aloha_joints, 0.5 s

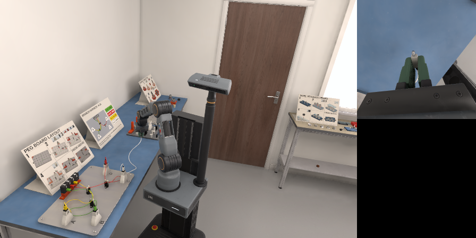R joints 122 17 107 -1 43 8, -194 -397 128, -13 -19 -97, -77 64 -2, 10. Torso joints 466. Base. Camera 1106 553 987, -82 -40 -41, -47 88 7
[2.136, 0.302, 1.860, -0.011, 0.743, 0.138, 0.11, 0.466, 0.000, 0.000, 0.000]

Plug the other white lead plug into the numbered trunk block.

[1.934, -0.021, 2.206, -0.017, 0.523, -0.361, 0.00, 0.466, 0.000, 0.000, 0.000]
